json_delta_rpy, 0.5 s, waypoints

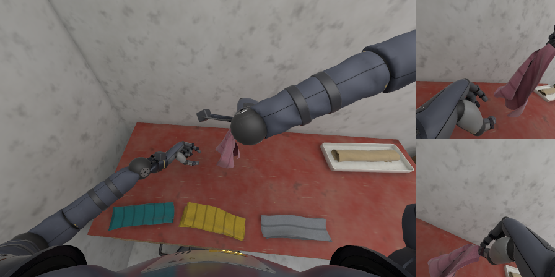R 489 -107 1181, 27 -8 -96, 93 -25 28, 0, tips 15 38 125, 17 51 126, 6 45 63, -10 43 56, -22 42 51. L 458 44 1001, -4 -82 -57, -99 9 -6, 21, tips 15 -22 124, 15 -72 125, 7 -44 74, -10 -40 66, -21 -39 59. Base. Head 0 54. Camera 123 0 1596, 58 0 -81, 0 -100 0

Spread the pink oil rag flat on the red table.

{"right": {"thumb": {"thumb_x": 5.0, "thumb_y": 33.8, "thumb_z": -16.5}, "index": {"index_x": 7.2, "index_y": -34.0, "index_z": -19.0}, "middle": {"middle_x": 0.0, "middle_y": -0.2, "middle_z": 0.6}, "ring": {"ring_x": -0.5, "ring_y": 0.4, "ring_z": -0.6}, "little": {"little_x": 0.7, "little_y": -0.8, "little_z": 0.6}}, "left": {"position": {"x": -11.6, "y": -43.4, "z": -11.1}, "rotation": {"roll": -6.2, "pitch": 1.8, "yaw": -0.6}, "grip": 0.21, "thumb": {"thumb_x": 0.0, "thumb_y": -0.2, "thumb_z": 0.8}, "index": {"index_x": 0.0, "index_y": 0.9, "index_z": 0.5}, "middle": {"middle_x": 0.0, "middle_y": 0.0, "middle_z": 0.1}, "ring": {"ring_x": 0.2, "ring_y": 0.0, "ring_z": 0.6}, "little": {"little_x": 0.5, "little_y": 0.0, "little_z": 0.1}}, "head": {"pan": -0.1, "tilt": 0.0}}
